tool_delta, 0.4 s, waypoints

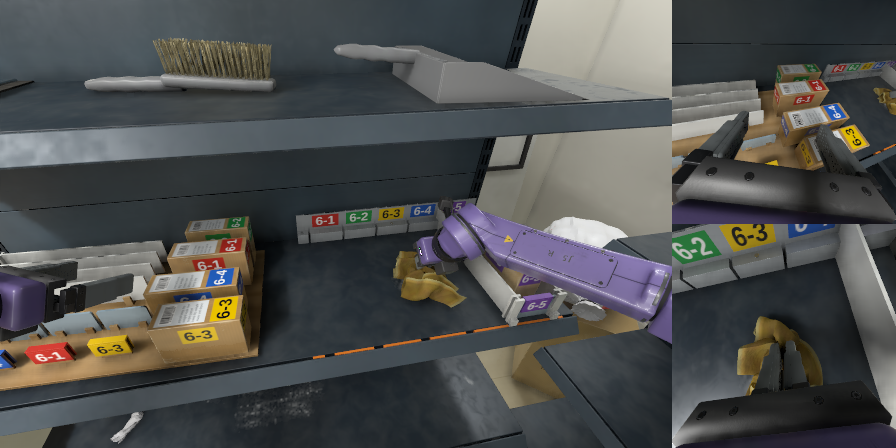R 200 466 526, -10 82 57, 98 1 17, 9. L -356 320 326, 22 52 83, 97 0 -26, 94. Base. Head 0 34. Camera 1398, 0 57 82, 100 0 0

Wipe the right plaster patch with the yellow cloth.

R493419495500501500496 L500499500500501500500 B500500500
